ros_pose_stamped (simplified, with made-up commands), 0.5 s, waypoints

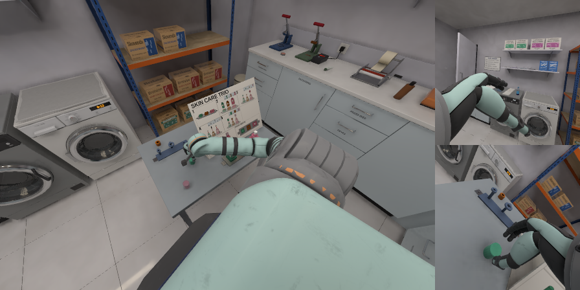R 409 -276 62, 0 -1 -100, 98 -22 0, 44, tips 13 11 104, 20 67 105, 5 67 105. L 284 453 470, 65 -61 -46, -76 -51 -40, 81, tips 13 10 103, 18 -89 104, 3 -89 105. Base. Head -49 51. Camera 44 -56 657, 41 -47 -78, -75 -66 1
right_pose: {position: {x: 0.4093, y: -0.2761, z: 0.0617}, orientation: {x: 0.781, y: 0.625, z: -0.003, w: 0.003}}
right_gripper: {position: 0.0437}
right_thumb: {thumb_x: 0.0129, thumb_y: 0.0110, thumb_z: 0.1043}
right_index: {index_x: 0.0200, index_y: 0.0673, index_z: 0.1052}
right_middle: {middle_x: 0.0052, middle_y: 0.0673, middle_z: 0.1053}
left_pose: {position: {x: 0.2844, y: 0.4530, z: 0.4703}, orientation: {x: 0.701, y: -0.489, z: 0.514, w: 0.074}}
left_gripper: {position: 0.0806}
left_thumb: {thumb_x: 0.0127, thumb_y: 0.0103, thumb_z: 0.1033}
left_index: {index_x: 0.0178, index_y: -0.0890, index_z: 0.1043}
left_middle: {middle_x: 0.0034, middle_y: -0.0895, middle_z: 0.1053}
base: {forward: 0.0000, left: 0.0000, turn_left: 0.000}
head: {pan: -0.848, tilt: 0.891}

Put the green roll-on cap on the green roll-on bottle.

right_pose: {position: {x: 0.4087, y: -0.2778, z: 0.0618}, orientation: {x: 0.781, y: 0.624, z: -0.002, w: 0.003}}
right_gripper: {position: 0.0435}
right_thumb: {thumb_x: 0.0128, thumb_y: 0.0109, thumb_z: 0.1043}
right_index: {index_x: 0.0200, index_y: 0.0675, index_z: 0.1053}
right_middle: {middle_x: 0.0053, middle_y: 0.0675, middle_z: 0.1053}
left_pose: {position: {x: 0.2845, y: 0.4530, z: 0.4702}, orientation: {x: 0.701, y: -0.489, z: 0.514, w: 0.074}}
base: {forward: 0.0000, left: 0.0001, turn_left: 0.000}
head: {pan: -0.847, tilt: 0.891}
